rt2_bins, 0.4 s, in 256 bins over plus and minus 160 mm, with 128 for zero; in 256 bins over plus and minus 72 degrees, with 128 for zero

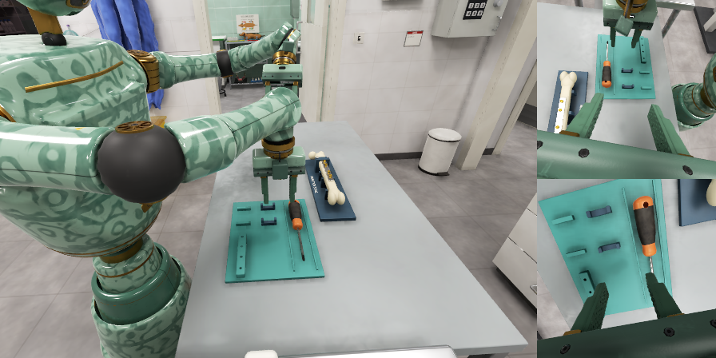R 503 4 966, 0 -1 -100, 98 21 0, 51. L 478 227 1108, 0 -66 -75, -100 1 0, 60. Base. Camera 572 -495 1345, -15 82 -54, 99 16 -3

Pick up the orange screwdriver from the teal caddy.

0 135 131 119 128 128 128 138 128 128 128 128 128 128 116 128 128 128
